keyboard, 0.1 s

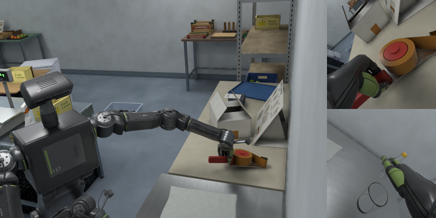R -169 843 732, 28 95 -13, 86 -31 -41, 30, tips 55 104 74, 27 143 96, 5 153 102, -18 145 98, -40 123 85. L 255 988 1404, -1 100 0, -13 0 -99, 14, tips 18 -32 124, 15 -63 126, 3 -60 125, -12 -57 121, -27 -56 109. Base. Camera 1845, -4 42 90, 100 9 0

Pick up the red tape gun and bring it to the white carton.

L> r19 x14 thumb -1 1 1 index 0 1 -1 middle 0 1 1 ring 0 -1 0 little 1 1 0
